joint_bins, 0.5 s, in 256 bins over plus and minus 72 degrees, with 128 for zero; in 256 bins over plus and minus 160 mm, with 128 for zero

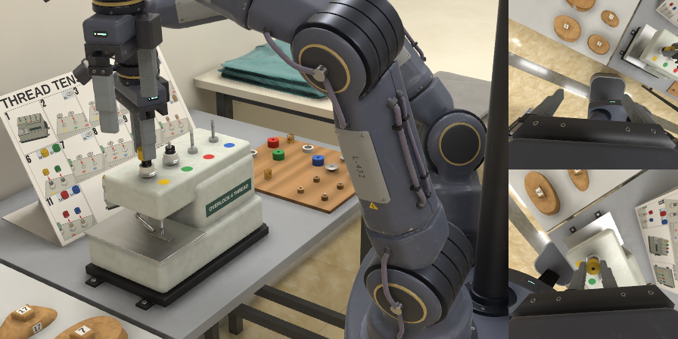R joints -23 42 5 64 -21 84 -14, 535 -41 242, 0 0 -100, 71 -70 0, 26. L joints -16 14 4 62 -21 110 14, 424 223 430, 0 0 -100, 0 -100 0, 110. Torso joints 400. Base. Camera -12 1118 808, 27 -86 -43, -96 -28 -3

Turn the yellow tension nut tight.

117 128 108 129 141 125 219 37 128 128 128 128 128 128 128 255 128 128 128 128
